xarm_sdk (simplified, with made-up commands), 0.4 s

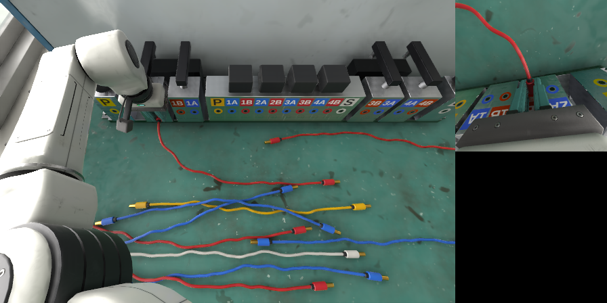R 807 392 82, 14 -1 -99, 1 100 -1, 15. Base. Head 0 67. Camera 500 195 543, 39 0 -92, 0 -100 0
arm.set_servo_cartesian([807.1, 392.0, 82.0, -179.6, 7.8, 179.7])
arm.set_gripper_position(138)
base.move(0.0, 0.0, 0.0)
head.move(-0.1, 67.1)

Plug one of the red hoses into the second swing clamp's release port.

arm.set_servo_cartesian([806.9, 391.7, 81.3, -180.0, 7.9, 180.1])
arm.set_gripper_position(233)
base.move(0.3, 0.1, 0.0)
